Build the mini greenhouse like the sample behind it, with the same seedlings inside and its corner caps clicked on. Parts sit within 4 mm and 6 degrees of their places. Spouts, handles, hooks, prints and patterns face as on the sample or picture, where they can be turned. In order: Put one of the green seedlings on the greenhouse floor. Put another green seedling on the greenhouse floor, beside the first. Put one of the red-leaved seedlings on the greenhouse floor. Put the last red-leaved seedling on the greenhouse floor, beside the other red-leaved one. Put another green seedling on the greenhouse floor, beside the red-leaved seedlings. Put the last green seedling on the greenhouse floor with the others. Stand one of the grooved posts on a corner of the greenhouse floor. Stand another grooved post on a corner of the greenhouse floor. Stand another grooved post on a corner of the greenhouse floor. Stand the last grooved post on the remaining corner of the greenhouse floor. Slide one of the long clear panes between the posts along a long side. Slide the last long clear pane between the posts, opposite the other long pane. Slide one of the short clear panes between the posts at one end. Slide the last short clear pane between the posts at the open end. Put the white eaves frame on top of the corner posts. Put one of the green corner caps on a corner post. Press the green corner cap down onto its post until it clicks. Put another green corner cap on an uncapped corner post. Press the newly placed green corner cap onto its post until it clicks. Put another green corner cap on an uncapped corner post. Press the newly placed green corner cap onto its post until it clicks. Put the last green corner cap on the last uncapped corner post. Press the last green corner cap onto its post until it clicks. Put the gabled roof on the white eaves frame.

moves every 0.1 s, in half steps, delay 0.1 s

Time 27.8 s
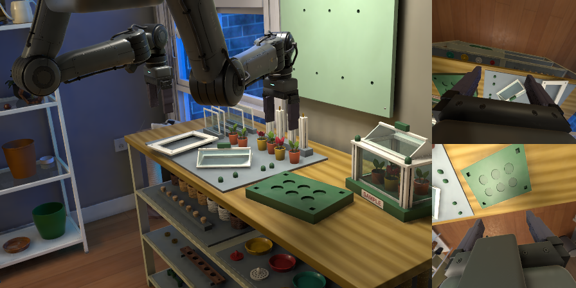C518 R539594569500600500551500414094e498543488 L452585602500600500449500586094e387541542

hold
B499501498
B498503491
B496506483
B493510474
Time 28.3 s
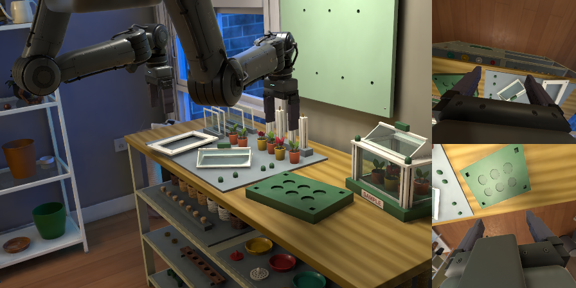C518 R539594567500600500549500413094e496543487 L454585603500600500451500587094e386541544

B490514466
B489517459
B487519452
B486521445
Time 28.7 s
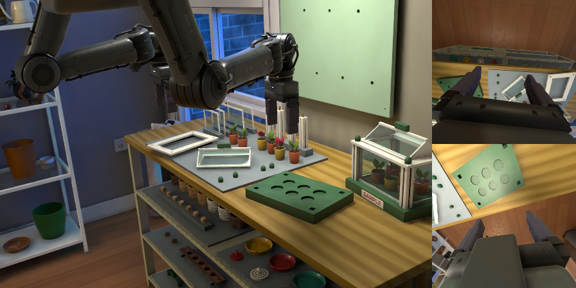C518 R539594558500600500538500407094e486543484 L458585604500600500462500593094e384541554

B484524439
B483526434
B482528429
B482530425
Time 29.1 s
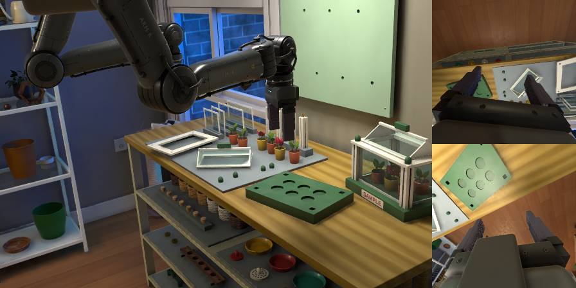C518 R535594544500600500518500402094e469543483 L466585606500600500482500598094e383541572

B481531423
B480531421
B480532421
B480532420
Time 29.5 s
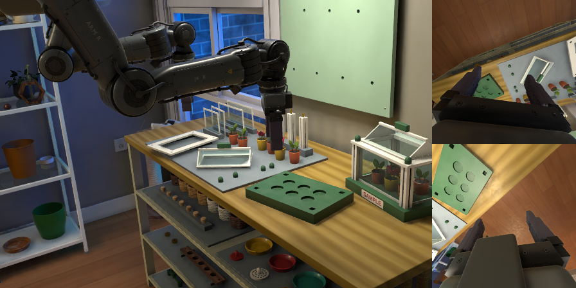C518 R527594528500600500494500400094e448543485 L475585605500600500507500600094e387541593

B481531421
B481531423
B481530425
B482528429
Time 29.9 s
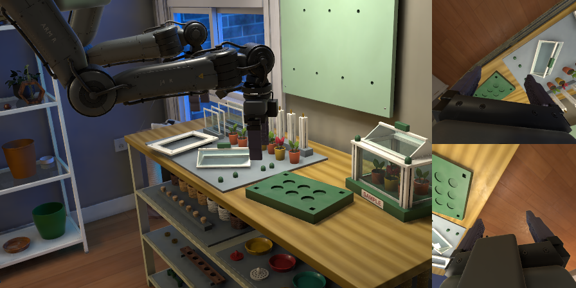C518 R517594516500600500470500405094e429543493 L484585603500600500530500595094e396541611

B483526433
B484524438
B485522444
B487520451
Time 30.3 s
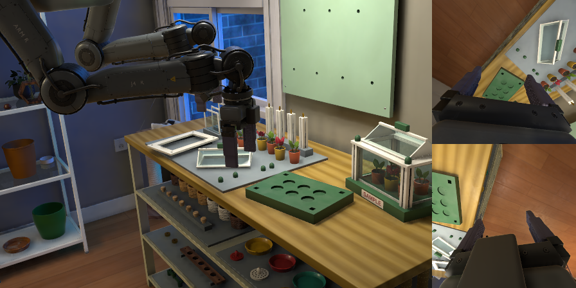C518 R506594507500600500452500412094e415543502 L491585599500600500548500588094e405541625

B489517458
B491513466
B493510474
B495507482
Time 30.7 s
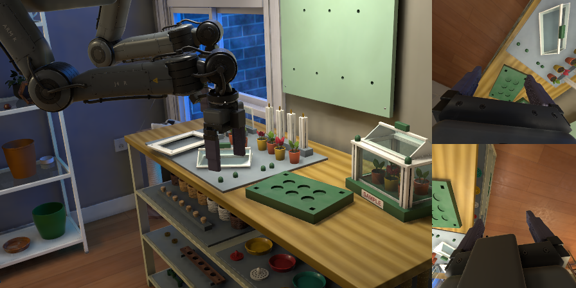C518 R499594503500600500442500418094e409543508 L494585596500600500558500582094e412541631

B497504490
hold
hold
hold
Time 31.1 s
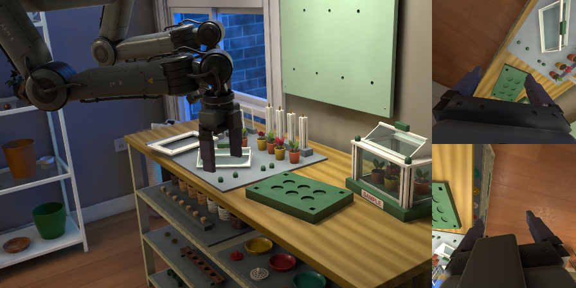C518 R498594503500600500441500419094e408543509 L495585596500600500559500581094e413541632

hold
L501522502
L504544507500500500464
L518546531500502500500
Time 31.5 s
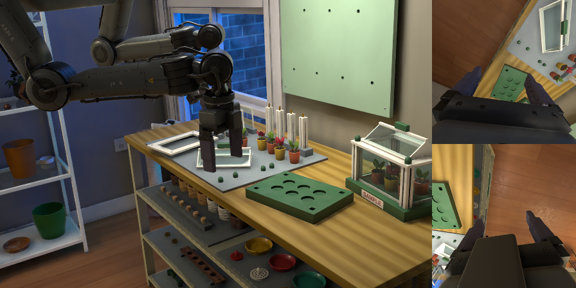C518 R498594503500600500441500419094e408543509 L495590597500600500559500581094e412541631

L536536556
L548526575500504500500
L551518586502504499500
L553516590502504499500
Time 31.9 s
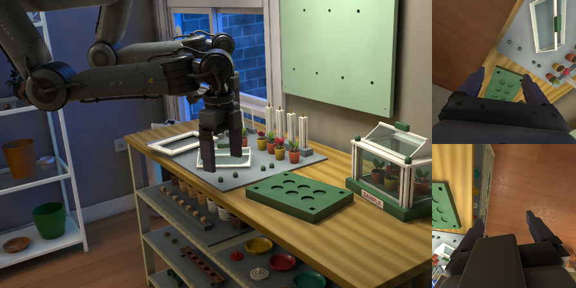C518 R498594503500600500441500419094e408543509 L504596612500600500561501579066e415545617

L553518590502504499500
L553518590502504499500
L554516592502506499500
L556516593
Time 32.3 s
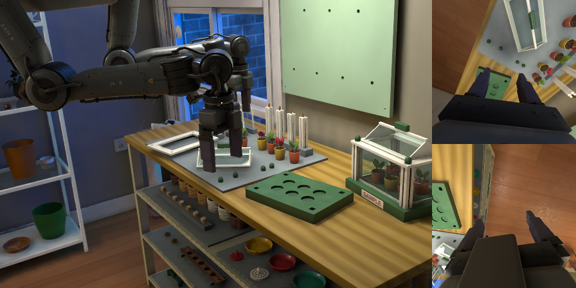C518 R498594503500600500441500419094e407543509 L516600632500600499564501577058e429549610

L556516593502504499500
L555516591502504499500
L555516591502504499500
L555516591502504499500
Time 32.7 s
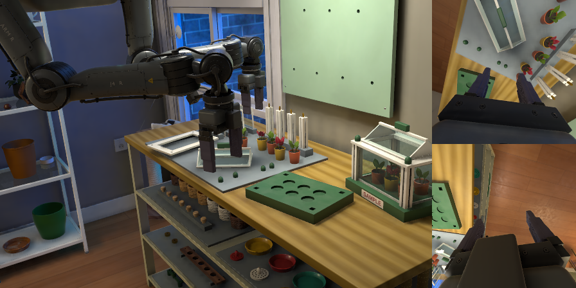C518 R498594503500600500441500419094e407543509 L528605652500600500566501575058e447551613

L555516589502504499500
L553518590502504499500
L551522586500504500500
L540534569500504500500
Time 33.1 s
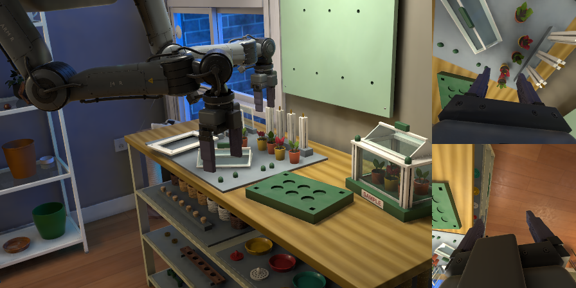C518 R498594503500600500441500419094e407543509 L539609672499600499569501573058e464548623

L530548548
L513570522502502499500
L504582507
L497576499
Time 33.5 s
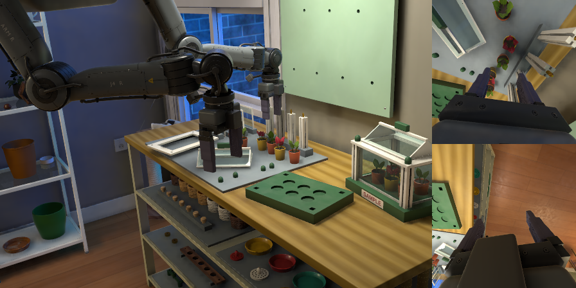C518 R498594503500600500441500419094e408543509 L543624679499600500570501571058e473544628

L499558498
L500530500
L500508500
hold
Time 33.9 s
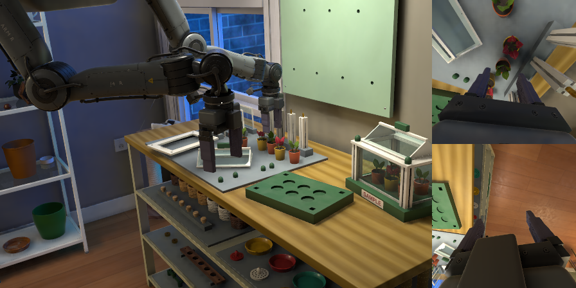C518 R498594503500600500441500419094e408543509 L543631679500600500570500571058e475543630

hold
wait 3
L496520497
L494544496
L496560497e530484512
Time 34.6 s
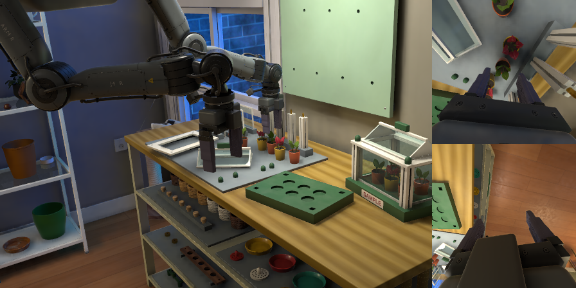C518 R498594503500600500441500419094e408543509 L543635678500600500570500571058e476543630

L500564500e545474523
L502552499e541470529
L498536501e534472528
L499518498e520482517
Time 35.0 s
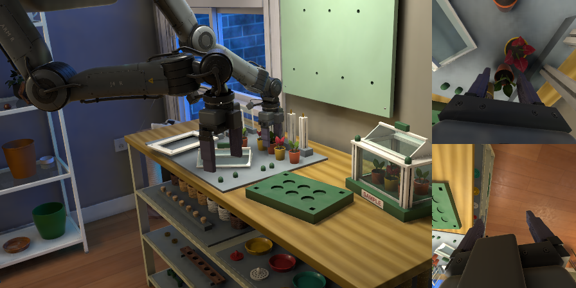C518 R498594503500600500441500419094e408544509 L543647678500600500570500571058e485536636

Le504494505
L500502500
L500502500500500500478
hold
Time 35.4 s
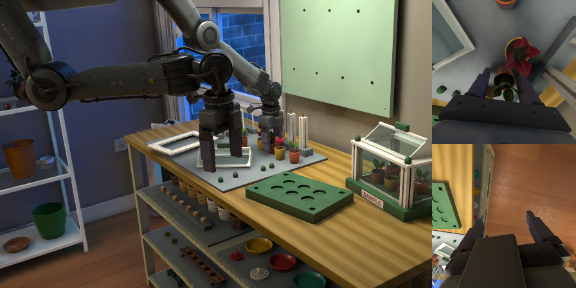C518 R498594503500600500441500419094e408543509 L542649678500600500570500572058e487535638

hold
hold
hold
hold
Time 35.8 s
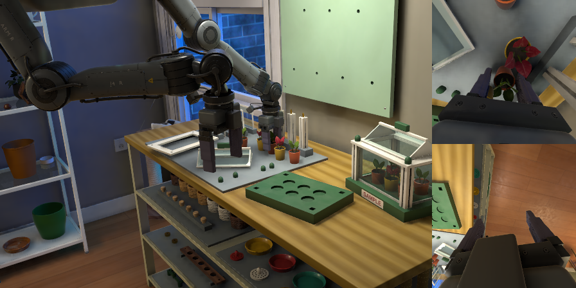C518 R498594503500600500441500419094e408543509 L543649678500600500570500572041e487535637

hold
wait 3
L500472500
L500444500
L496424497500498500500
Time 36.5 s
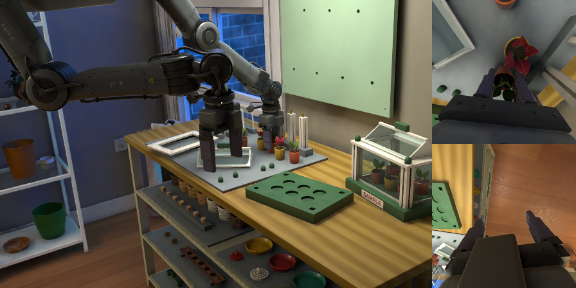C518 R498594503500600500441500419094e408543509 L543644678500600500570500571040e480540632

L501408493500496500500
L504418476500486500500
L505442455500474500500
L507466441498468501500
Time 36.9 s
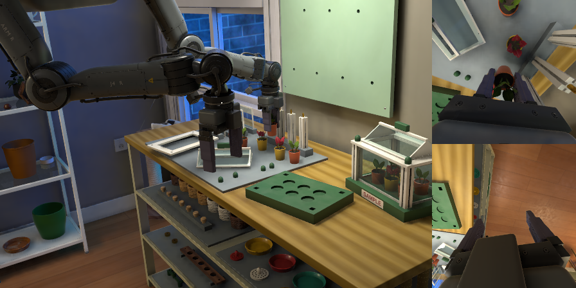C518 R498594503500600500441500419094e408543509 L543627674500600501564499577040e471546624

L508482434498464501500
L508492434500462500500
L507500432500462500500
L507506432500462500500
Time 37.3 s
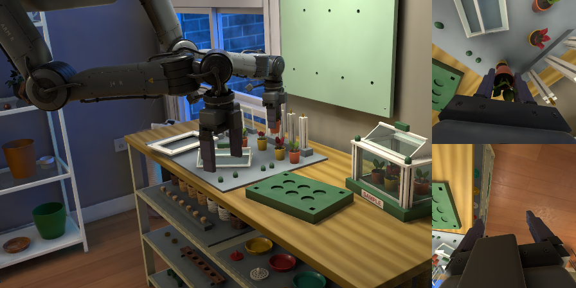C518 R498594503500600500441500419094e408543509 L545623660500600500540500591040e468547616

L510508433500462500500
L508508434500462500500e507498465
L508508434498464501500
L507508432500464500500
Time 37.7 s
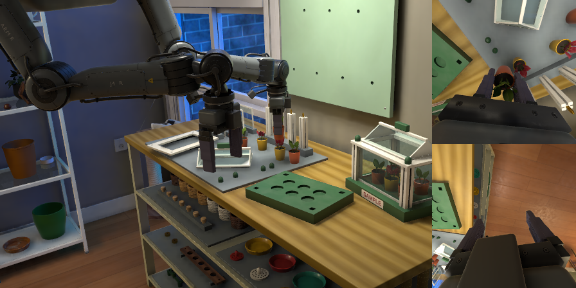C518 R498594503500600500441500419094e408543509 L546625645500600500512500599040e469547608

L507506432500462500500
L508506434500462500500
L510506433500464500500
L508508434500464500500
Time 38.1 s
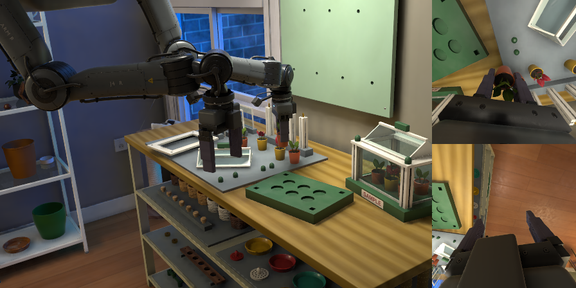C518 R498594503500600500441500419094e408543509 L548626630500600500483500598040e471546600

L506508435500464500500
L508508434500462500500
L508508434498462501500
L507508432498464501500
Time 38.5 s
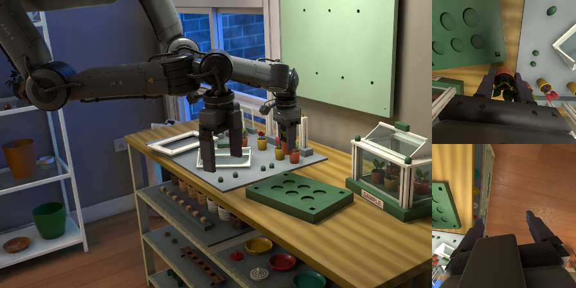C518 R498594503500600500441500419094e408543509 L550628615500600500455500589040e475543591

L508506434500464500500
L507506432500462500500
L508508434500462500500
L508508434500462500500
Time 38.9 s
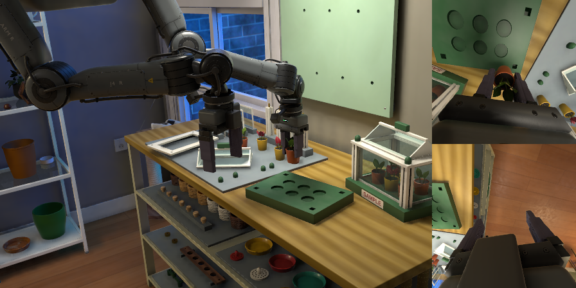C518 R498594503500600500441500419094e408543509 L552630600500600500431500573040e479538582

L508506434500464500500
L507506432500464500500
L508508434500462500500
L508508434500462500500
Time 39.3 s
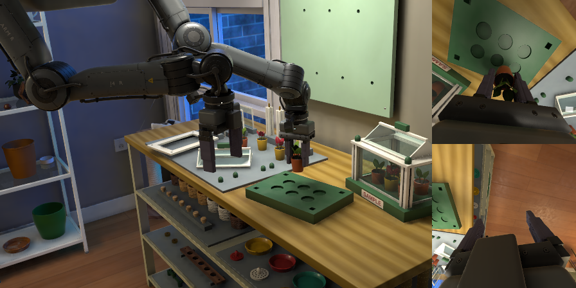C518 R498594503500600500441500419094e408543509 L553632585500600500413500550040e483533574

L508506434500464500500
L508510434500464500500
L508518438500464500500
L508526452500472500500
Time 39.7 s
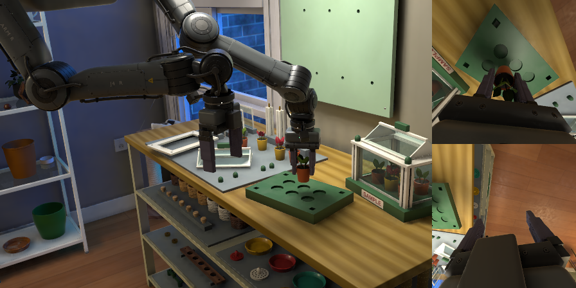C518 R498594503500600500441500419094e408543509 L555634570500600500403500523040e490526572

L504532467500482500500
L503524483499490498500
hold
hold
